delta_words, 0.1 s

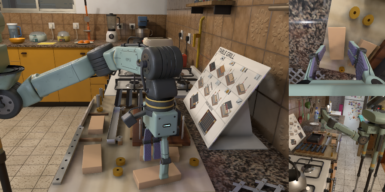R 36 345 484, 0 100 0, -32 0 95, 66. Base. Camera 401, 0 34 94, 100 -1 0

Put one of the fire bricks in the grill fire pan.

R down 17 tipaway 0 B500500500
